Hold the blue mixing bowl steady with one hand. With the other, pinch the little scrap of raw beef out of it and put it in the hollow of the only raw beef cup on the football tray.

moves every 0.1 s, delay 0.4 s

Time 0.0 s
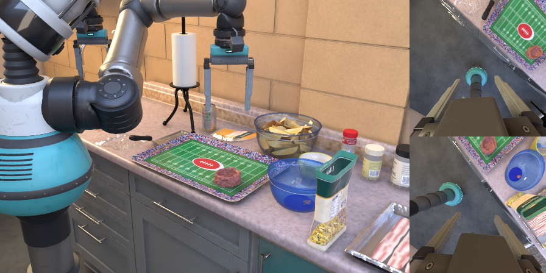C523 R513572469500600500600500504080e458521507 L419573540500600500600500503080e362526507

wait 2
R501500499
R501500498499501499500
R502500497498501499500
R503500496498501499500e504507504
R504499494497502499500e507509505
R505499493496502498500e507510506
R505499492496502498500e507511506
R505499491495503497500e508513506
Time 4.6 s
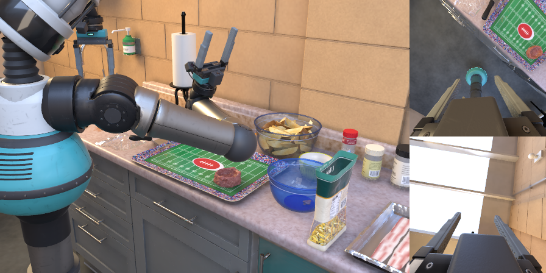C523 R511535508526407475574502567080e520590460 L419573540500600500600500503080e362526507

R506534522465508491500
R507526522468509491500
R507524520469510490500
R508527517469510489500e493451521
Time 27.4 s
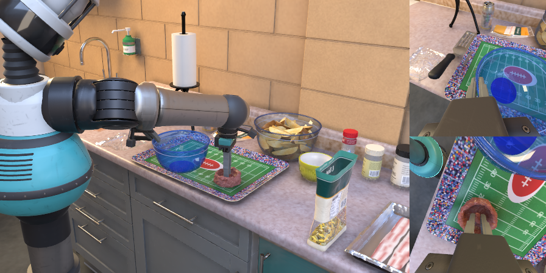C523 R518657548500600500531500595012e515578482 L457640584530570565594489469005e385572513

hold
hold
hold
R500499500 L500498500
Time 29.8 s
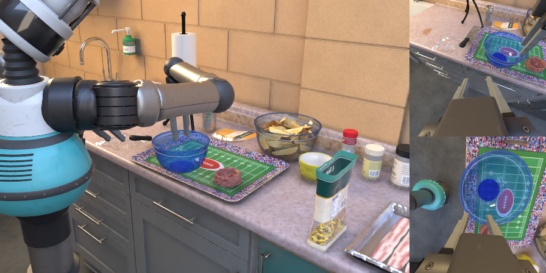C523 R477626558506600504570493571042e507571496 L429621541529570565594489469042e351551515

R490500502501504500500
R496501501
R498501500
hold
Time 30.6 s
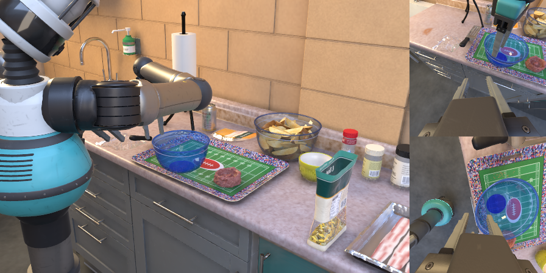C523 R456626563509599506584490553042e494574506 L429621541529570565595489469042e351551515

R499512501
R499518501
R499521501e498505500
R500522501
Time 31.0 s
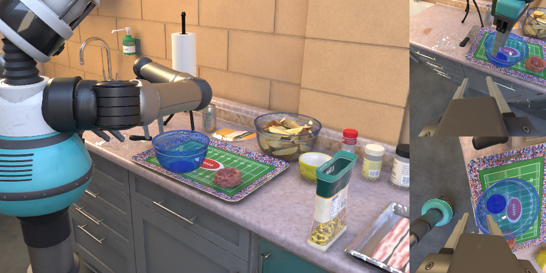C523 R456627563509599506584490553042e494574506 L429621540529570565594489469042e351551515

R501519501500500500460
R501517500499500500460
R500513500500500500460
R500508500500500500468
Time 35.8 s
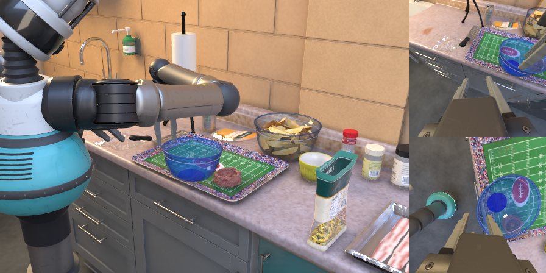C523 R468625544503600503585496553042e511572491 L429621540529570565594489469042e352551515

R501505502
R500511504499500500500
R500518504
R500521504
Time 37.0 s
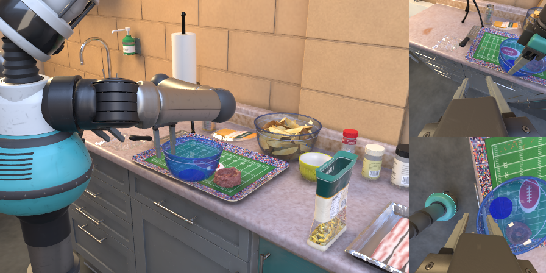C523 R467638546502600501585497553042e509577492 L429621540529570565594489469042e351551515

R500500500500500500460
R500500500500500500462
hold
hold
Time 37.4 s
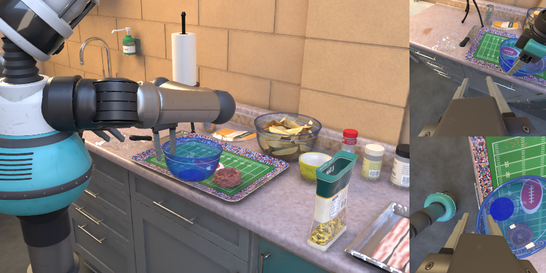C523 R467640546502600502585497553042e508578492 L429621540529570565594489469042e351551515

hold
hold
hold
hold
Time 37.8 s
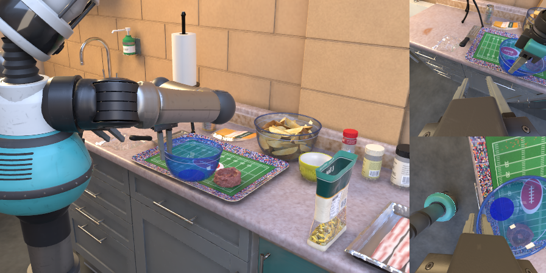C523 R467640546502600502585497553011e508578492 L429621540529570565594489469042e351551515

hold
R500496500499499500500
R501491501501499497500
R502484503503499495500
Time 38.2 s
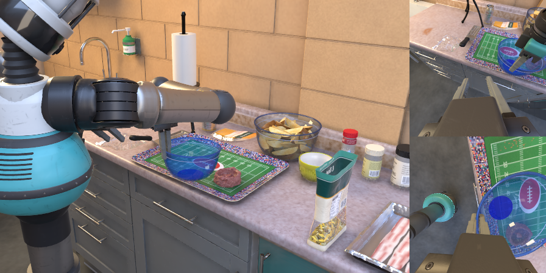C523 R467639546504600503585496552006e508578492 L429621540529570565594489469042e351551515

R505478507504500493500
R508475512504500493500
R508478514503500495500
R508484512502500496500
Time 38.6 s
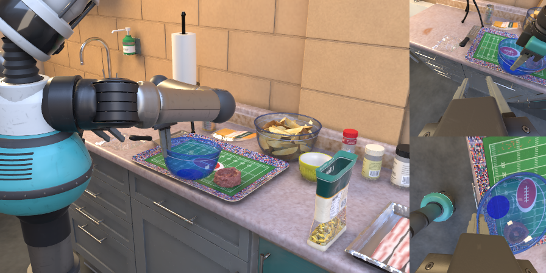C523 R468637546507600504584492553003e508577492 L429621540529570565594489469042e351551515

R506489508
R503494504501500498500
R501497502
R501499501501500499500
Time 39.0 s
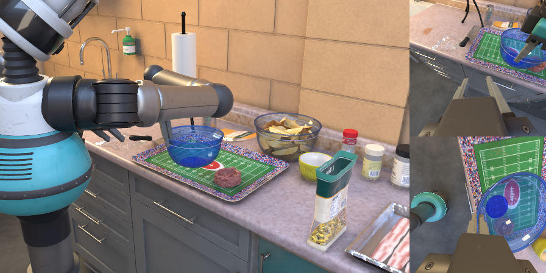C523 R470628551515598509583483552003e507574495 L429621540529570565594489469042e351551515

hold
hold
hold
R504499496
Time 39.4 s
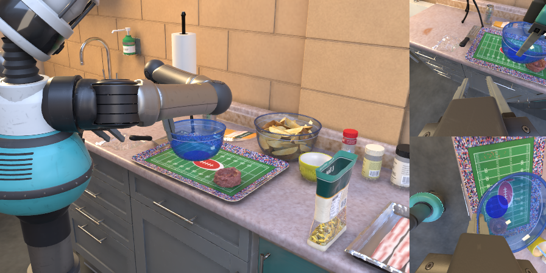C523 R472625553518598510583480552003e506573496 L429621540529570565594489469042e351551515

R511498492
R519498487
R526498483
R532498479
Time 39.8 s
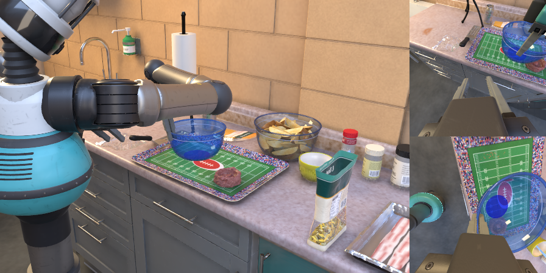C523 R472625553518598510583480552003e506573496 L429621540529570565594489469042e351551515

R536498476501500499500
R537499475501500499500
R538499475501500499500
R538499475
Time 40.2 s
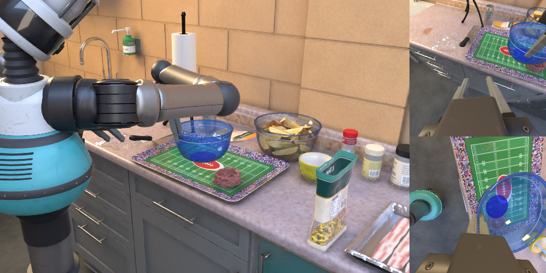C523 R480625548518598510583480552003e512572489 L429621540529570565594489469042e351551515

R538498475501500499500
R537499475
R538499475502500500500
R538499475
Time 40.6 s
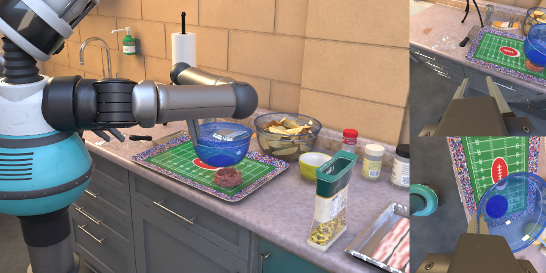C523 R495624538518598512583479552003e521568473 L429621540529570565594489469042e351551515

R538499475
R537499475501501499500e500488466
R538499475e498490468
R538499475501500499500e497492469
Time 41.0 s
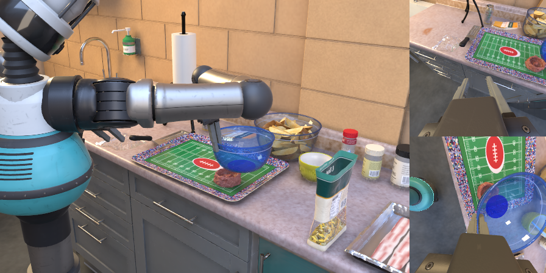C523 R512624527518598513583478552003e526562455 L429621540529570565594489469042e351551515

R538500475501500499500e496492473
R536501477
R534506477501500499500
R529513481501500499500
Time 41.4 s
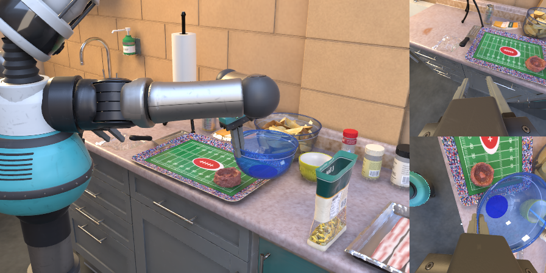C523 R528624516517597515583477551003e526556440 L429621540529570565594489469042e351551515

R523519485
R516525490
R510528493
R506526496
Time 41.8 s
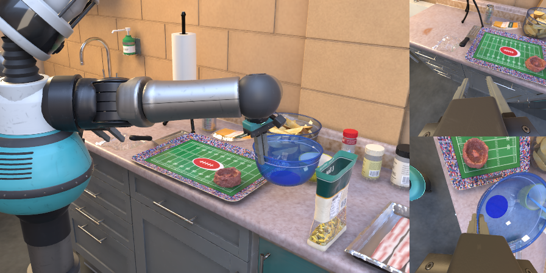C523 R543626506518597516583477551003e524553430 L429621540529570565594489469042e351551515

R504522497
R502516499
R501510500
R501505500
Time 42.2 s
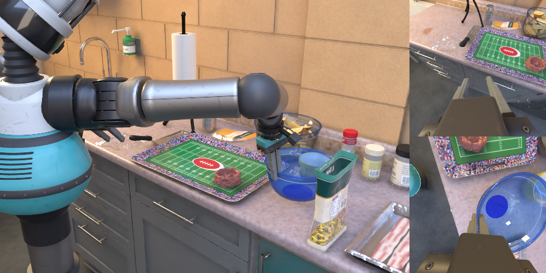C523 R551636501518597516583476551003e524553430 L429621540529570565594489469042e352551515

hold
hold
hold
R500502500500500501539
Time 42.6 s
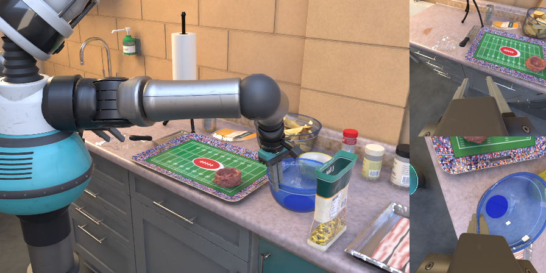C523 R552643500518597516583476551003e525554432 L429621540529570565594489469042e352551515

hold
hold
hold
hold
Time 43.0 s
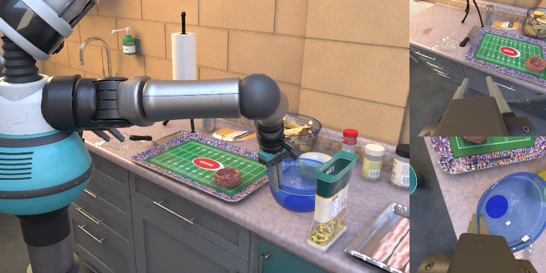C523 R552644500518597517582476551003e525554432 L429621540529570565594489469042e352551515

hold
hold
hold
R499497499
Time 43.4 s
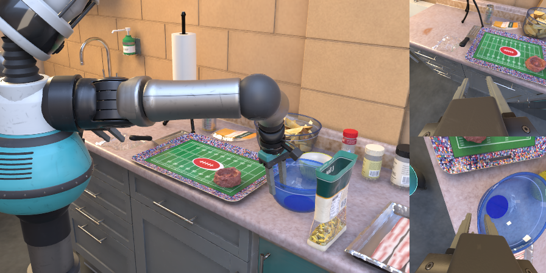C523 R552644500518597517583476551034e525554432 L429621540529570565594489469042e352551515

R499491499
R499483499
R499475499
R494470499
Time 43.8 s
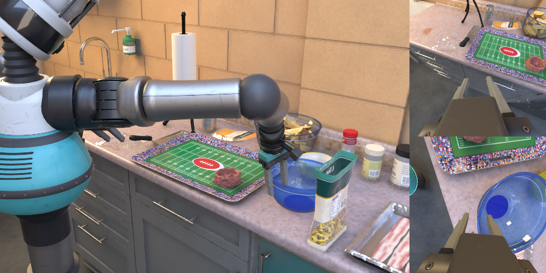C523 R552644500518597517583476551042e525554432 L429621540529570565594489469042e352551515

R487466501e496497487
R481466503
R477469504
R479475504
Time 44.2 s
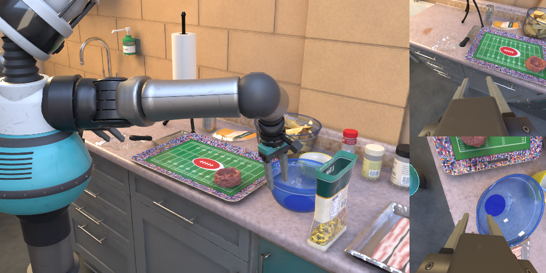C523 R552637500518597517583476551042e524553429 L429621540529570565594489469042e352551515

R485483503
R492490502
R496495501
hold
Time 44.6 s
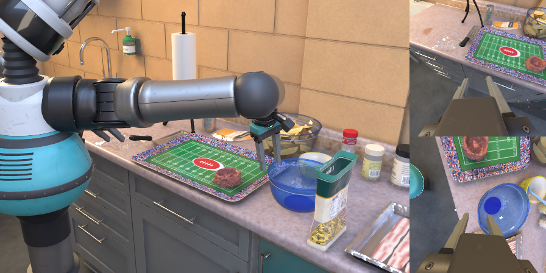C523 R544623501518597517583476551042e522551425 L429621540529570565594489469042e351551515

R499500501
R500500501
hold
hold
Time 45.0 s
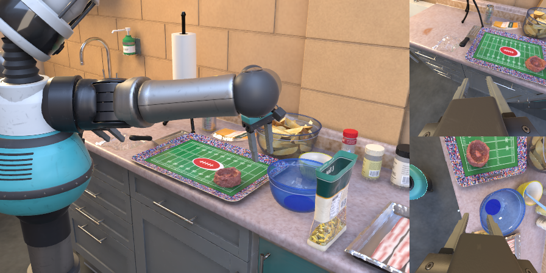C523 R540618502518597517583476551042e522550424 L429621540529570565594489469042e351551515

hold
hold
hold
hold
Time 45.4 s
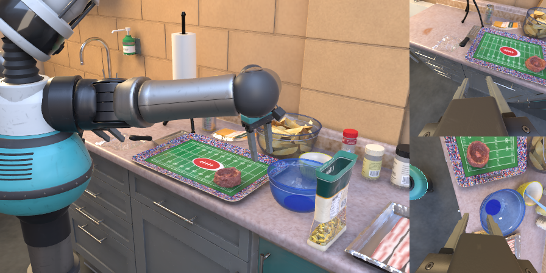C523 R540618502518597517583476551042e522550425 L429621540529570565594489469042e351551515

hold
hold
hold
hold
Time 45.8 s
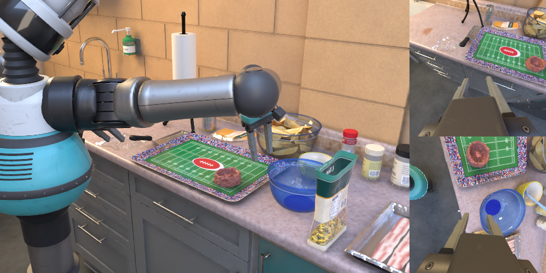C523 R540618502518597517583476551042e522550425 L429621540529570565594489469042e351551515

hold
hold
hold
hold
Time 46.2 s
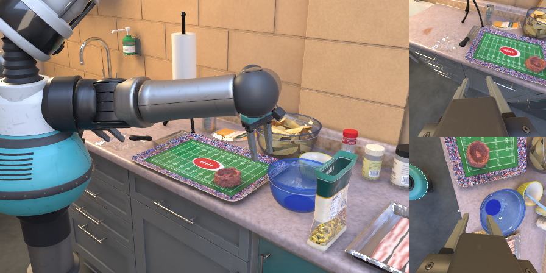C523 R540618502518597517583476551042e522550425 L429621540529570565594489469042e351551515

hold
hold
hold
hold
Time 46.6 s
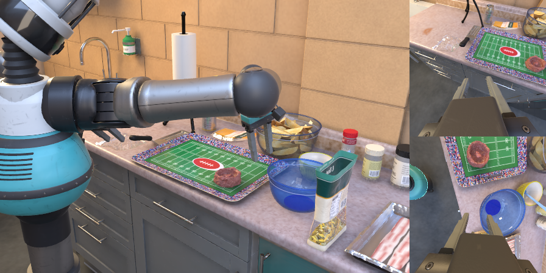C523 R540618502518597517583476551042e522550425 L429621540529570565594489469042e351551515

done
